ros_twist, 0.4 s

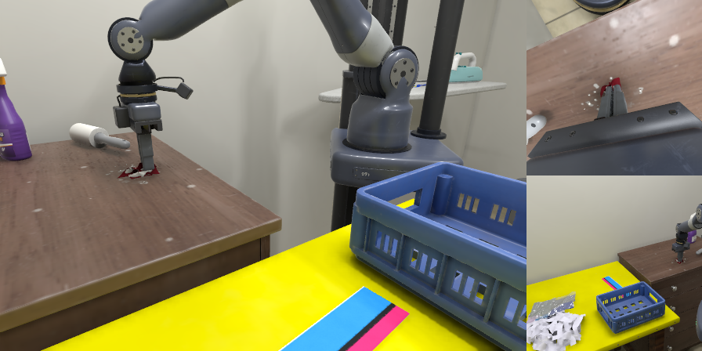R 330 -470 822, 0 0 -100, 74 67 0, 2. Camera 889 -132 1027, -92 -17 -35, -18 98 0

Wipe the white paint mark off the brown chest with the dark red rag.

twist: {linear: {x: 0.000, y: 0.000, z: 0.000}, angular: {x: 0.00, y: 0.00, z: 0.00}}
gripper: {position: 0.000}
